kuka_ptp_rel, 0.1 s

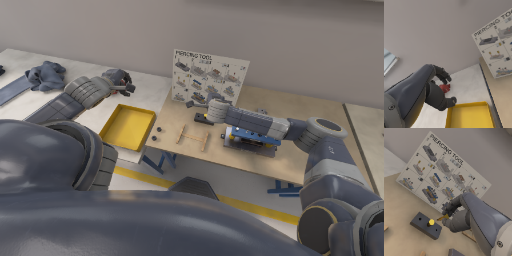R joints 17 65 -96 97 17 -77 86, 508 31 158, 18 7 -98, 98 7 19, 6, tips 16 36 124, 24 56 125, 7 59 125, -10 40 58, -21 40 52. L joints 103 77 -95 126 33 -54 55, 438 398 273, 33 11 -94, -89 -30 -34, 43, tips 15 -18 124, 24 -75 126, 6 -75 126, -10 -40 66, -21 -39 59. Torso joints 711. Base. Head 14 62. Camera 96 18 693, 45 11 -88, 24 -97 0

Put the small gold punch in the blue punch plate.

R: PTP_REL {A1 6.75, A2 1.33, A3 -2.70, A4 5.60, A5 -1.77, A6 2.29, A7 -0.73}
R: GRIP(0.0)
L: PTP_REL {A1 0.00, A2 0.04, A3 0.03, A4 -0.10, A5 0.11, A6 0.09, A7 -0.07}
L: GRIP(42.9)
